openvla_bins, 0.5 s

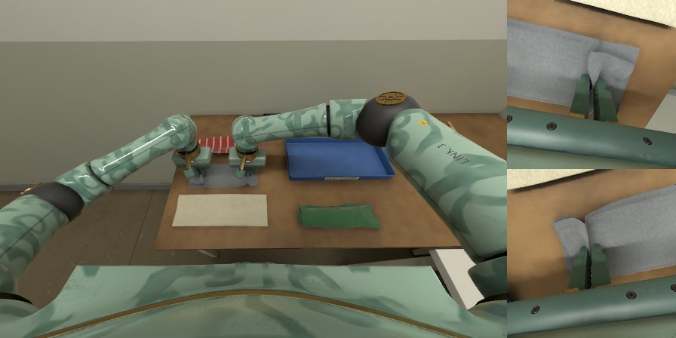R -20 14 618, -1 53 85, -100 0 -2, 4. L -187 15 613, 3 54 84, -100 2 2, 7. Base. Head 0 58. Camera 546, 0 -53 -85

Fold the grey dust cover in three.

130 128 128 128 128 128 39 127 128 128 128 129 129 110 128 128 128 128 128
